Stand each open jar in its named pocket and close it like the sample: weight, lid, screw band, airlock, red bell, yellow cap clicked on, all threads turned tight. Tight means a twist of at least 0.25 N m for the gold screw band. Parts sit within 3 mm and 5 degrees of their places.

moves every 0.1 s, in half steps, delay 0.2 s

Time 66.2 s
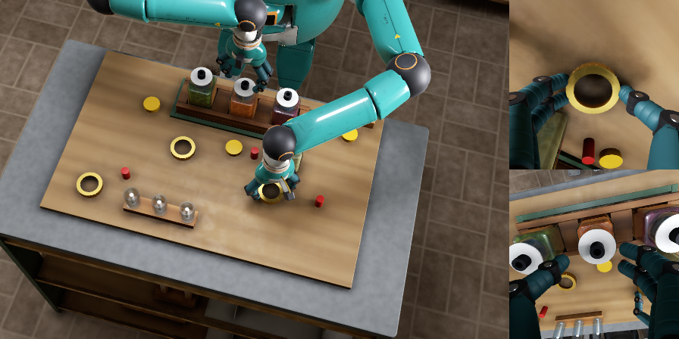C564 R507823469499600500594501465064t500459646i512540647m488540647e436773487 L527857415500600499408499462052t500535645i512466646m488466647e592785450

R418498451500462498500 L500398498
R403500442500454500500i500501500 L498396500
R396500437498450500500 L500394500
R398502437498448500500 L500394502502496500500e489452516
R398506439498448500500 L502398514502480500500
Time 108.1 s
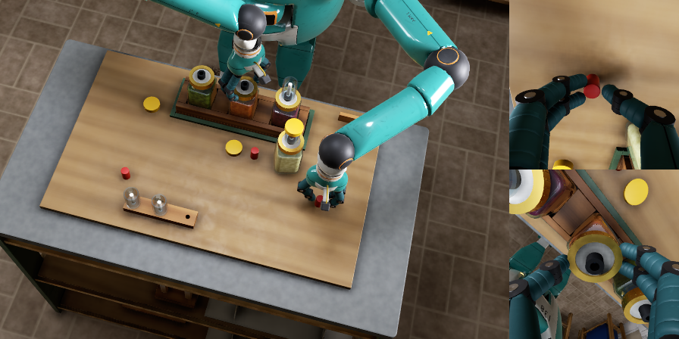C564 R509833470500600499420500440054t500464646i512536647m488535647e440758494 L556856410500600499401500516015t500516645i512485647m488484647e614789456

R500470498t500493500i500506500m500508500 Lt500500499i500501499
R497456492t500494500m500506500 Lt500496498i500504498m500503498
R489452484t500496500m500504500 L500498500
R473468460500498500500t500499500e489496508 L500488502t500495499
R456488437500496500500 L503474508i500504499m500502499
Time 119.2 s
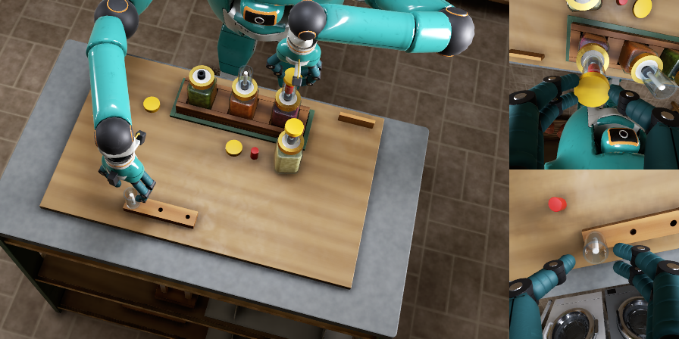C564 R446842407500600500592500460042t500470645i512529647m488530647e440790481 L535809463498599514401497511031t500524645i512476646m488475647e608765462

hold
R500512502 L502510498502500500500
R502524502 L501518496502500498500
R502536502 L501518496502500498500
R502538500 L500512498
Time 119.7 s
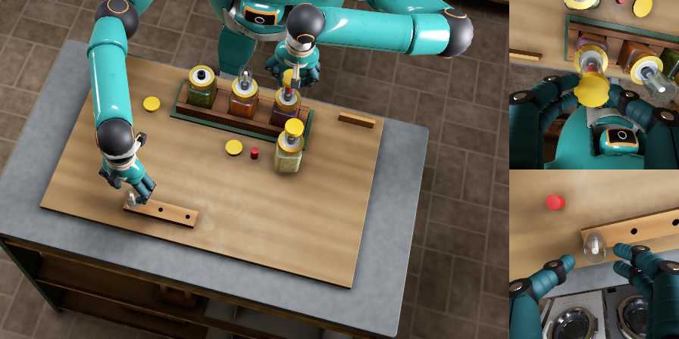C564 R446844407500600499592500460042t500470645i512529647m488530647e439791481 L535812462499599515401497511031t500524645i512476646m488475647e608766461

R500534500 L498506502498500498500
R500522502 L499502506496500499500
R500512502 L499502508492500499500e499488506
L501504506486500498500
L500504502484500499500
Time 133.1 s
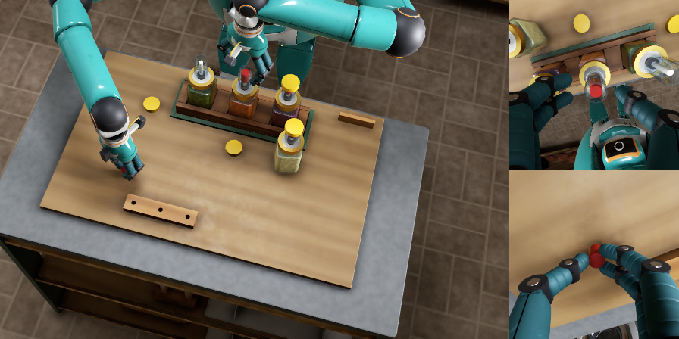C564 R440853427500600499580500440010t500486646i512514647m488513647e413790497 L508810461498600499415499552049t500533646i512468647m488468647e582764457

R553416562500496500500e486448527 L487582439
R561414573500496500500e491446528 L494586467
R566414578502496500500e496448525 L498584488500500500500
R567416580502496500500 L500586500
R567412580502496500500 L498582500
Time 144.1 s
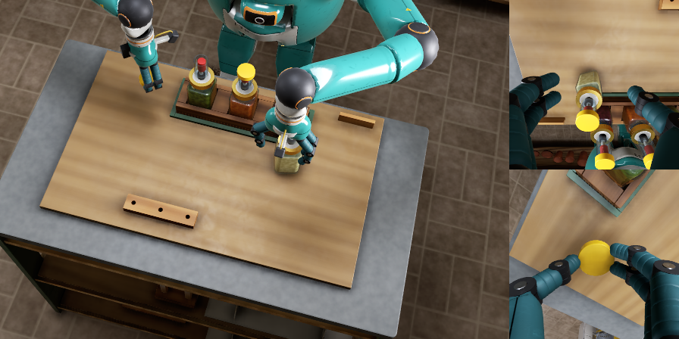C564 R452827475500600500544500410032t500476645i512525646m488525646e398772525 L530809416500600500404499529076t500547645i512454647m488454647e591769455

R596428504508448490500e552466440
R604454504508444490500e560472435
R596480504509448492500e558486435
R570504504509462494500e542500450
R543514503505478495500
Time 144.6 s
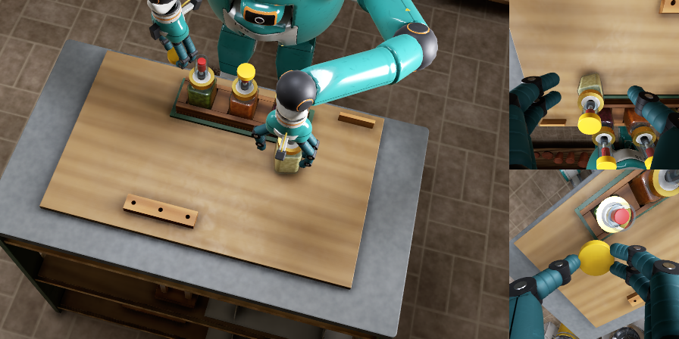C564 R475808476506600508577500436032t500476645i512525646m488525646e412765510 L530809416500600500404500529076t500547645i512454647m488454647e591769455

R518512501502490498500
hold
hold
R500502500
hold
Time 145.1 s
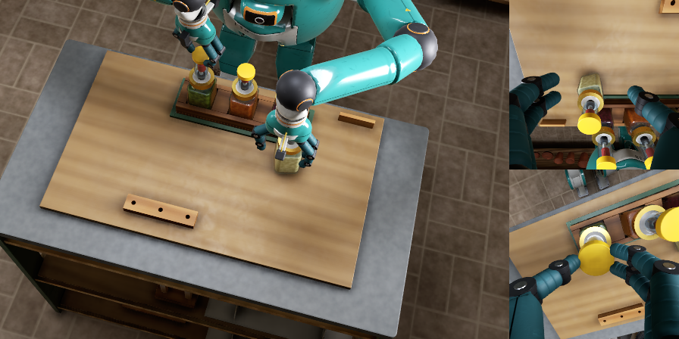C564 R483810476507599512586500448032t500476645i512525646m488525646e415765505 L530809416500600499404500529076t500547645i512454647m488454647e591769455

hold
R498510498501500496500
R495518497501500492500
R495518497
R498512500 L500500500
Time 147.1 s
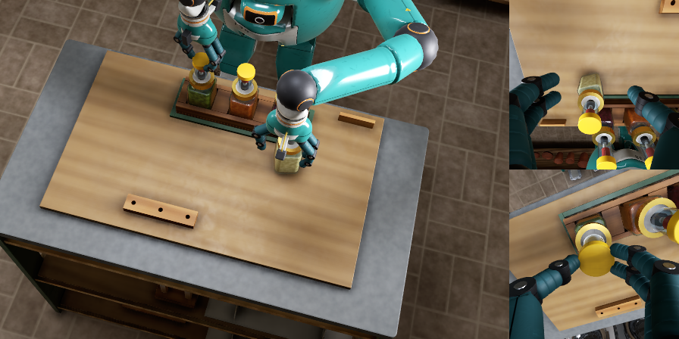C564 R483816476505600499586495449031t500477644i512525646m488524646e412767507 L530809416500600499404500529076t500547645i512454647m488454647e591769455

hold
R498510502
R498500500
R500494500
R500490502
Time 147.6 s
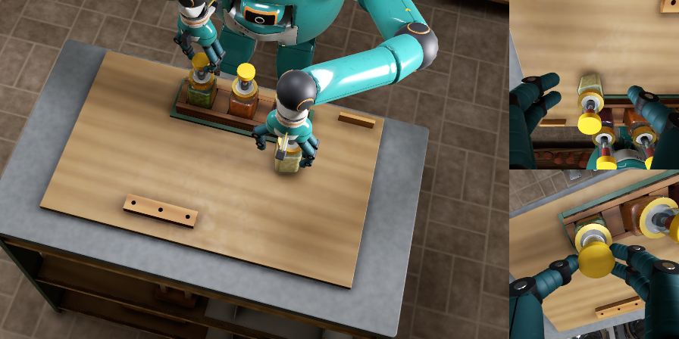C564 R483817476505600499586496449030t500477644i512524646m488524646e412767507 L530810416500600500404500529076t500547645i512454647m488454647e591769455

hold
R500496500
hold
hold
R500504500t500519493i500484495m500485496e500496502
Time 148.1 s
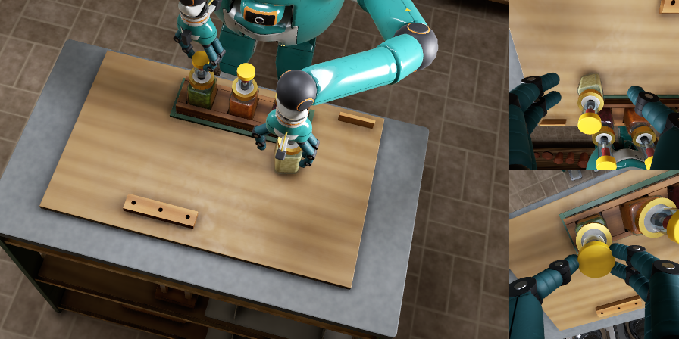C564 R483815476504600499586496449031t500477644i512524646m488524646e413767507 L530809416500600500404500529076t500547645i512454647m488454647e591769455

R500508502t500507498i500495499m500495499e500496502
Rt500499500i500501500m500501500
Rt500498500i500502500m500502500
R500490500t500497500i500503500m500503500
R498474498t500496500i500503500m500504500
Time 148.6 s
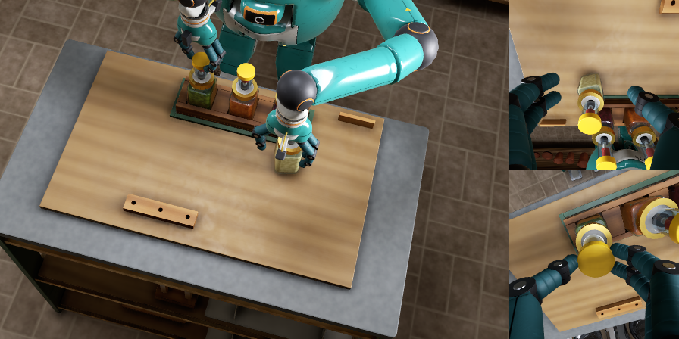C564 R483816477504600499586496449035t500474645i512526647m488526646e413766507 L530809416500600500404500529076t500547645i512454647m488454647e591769455

R496460499t500487500i500513499m500513500
R487454496t500480500i500519499m500519500
R464468492500500502500i500516499m500516500
R439484486t500490500i500510500
R411496479500500502500
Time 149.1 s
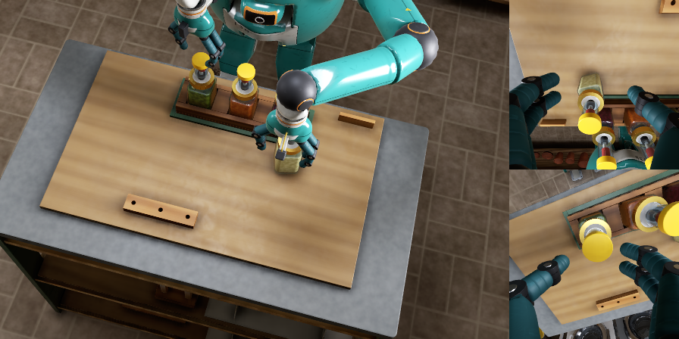C564 R479807476504600500586496449069t500457645i512543646m488543646e412764510 L530809416500600500404500529076t500547645i512454647m488454647e591769455

R394502476501500504500e455520546
R386506475499500504500e458516552
R388508475499500504500
R395512478
R409516479
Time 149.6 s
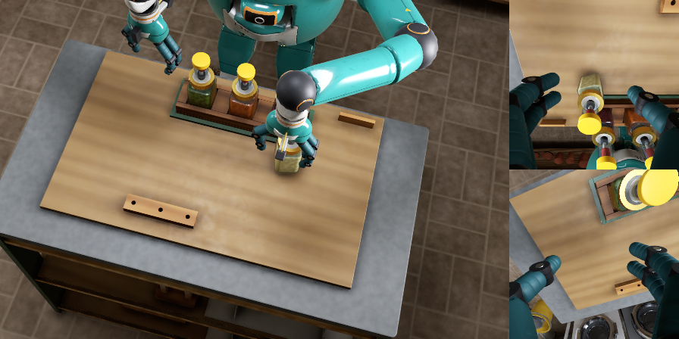C564 R451808470502600500586498449076t500454645i512546646m488546646e401769522 L530809416500600500404500529076t500547645i512454647m488454647e591769455

R434512485499500504500
R460508491
R483504497
hold
R500500500
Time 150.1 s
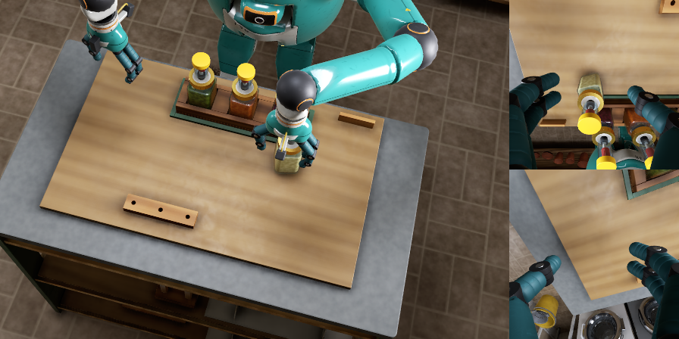C564 R435810467500600500586500449076t500454645i512546646m488546646e397773527 L530809416500600500404500529076t500547645i512454647m488454647e591769455

hold
hold
hold
hold
hold
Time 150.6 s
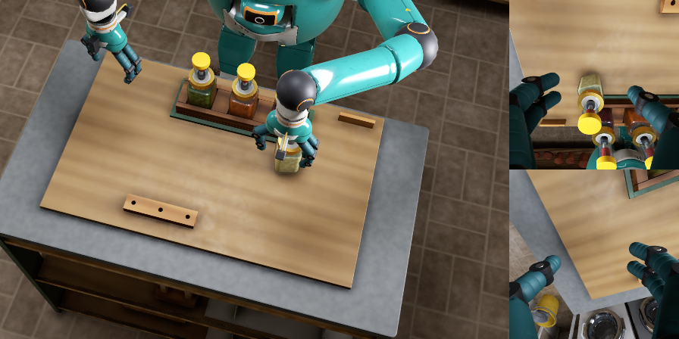C564 R435810467500600499586500449076t500454645i512546646m488546646e397773527 L530809416500600500404500529076t500547645i512454647m488454647e591769455

hold
hold
hold
hold
hold
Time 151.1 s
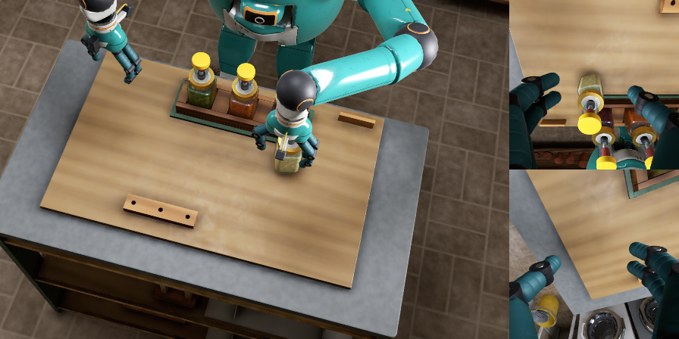C564 R435810467500600499586500449076t500454645i512546646m488546646e397773527 L530809416500600500404500529076t500547645i512454647m488454647e591769455

done
